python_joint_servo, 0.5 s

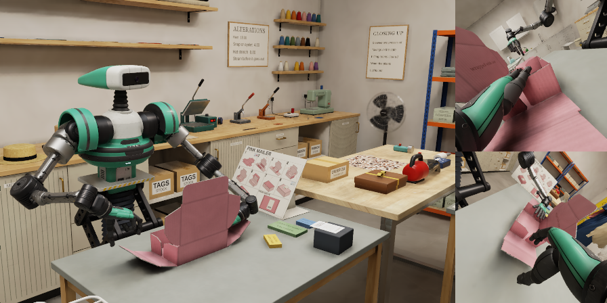R joints 22 50 -12 95 98 -87 -72, 429 -257 127, 1 18 -98, 4 98 18, 82, tips 15 -2 124, 24 96 126, 6 94 125, -10 40 66, -22 39 59. L joints 38 32 -41 59 115 -82 -94, 450 130 10, -17 -49 -86, 2 87 -50, 29, tips 56 -104 74, 27 -144 97, 4 -153 102, -18 -145 97, -40 -123 84. Torso joints 305. Base. Camera 1655 -1031 726, -68 70 -21, 72 70 1
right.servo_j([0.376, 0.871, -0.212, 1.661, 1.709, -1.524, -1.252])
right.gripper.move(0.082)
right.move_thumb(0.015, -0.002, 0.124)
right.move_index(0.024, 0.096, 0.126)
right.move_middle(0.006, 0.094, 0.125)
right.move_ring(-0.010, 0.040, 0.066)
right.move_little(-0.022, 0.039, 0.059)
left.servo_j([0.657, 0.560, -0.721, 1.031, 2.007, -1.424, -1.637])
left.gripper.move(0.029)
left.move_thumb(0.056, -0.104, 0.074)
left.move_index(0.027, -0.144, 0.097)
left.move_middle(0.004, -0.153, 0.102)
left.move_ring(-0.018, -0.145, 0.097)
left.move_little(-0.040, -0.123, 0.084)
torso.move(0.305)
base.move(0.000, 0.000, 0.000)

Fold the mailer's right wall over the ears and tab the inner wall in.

right.servo_j([0.368, 0.855, -0.194, 1.386, 1.732, -1.571, -1.524])
right.gripper.move(0.058)
right.move_thumb(0.015, 0.011, 0.124)
right.move_index(0.024, 0.083, 0.125)
right.move_middle(0.006, 0.082, 0.125)
right.move_little(-0.021, 0.040, 0.059)
left.servo_j([0.650, 0.555, -0.724, 1.013, 2.001, -1.422, -1.656])
left.gripper.move(0.032)
left.move_thumb(0.058, -0.101, 0.077)
left.move_index(0.027, -0.143, 0.097)
left.move_ring(-0.018, -0.145, 0.098)
left.move_little(-0.039, -0.121, 0.088)
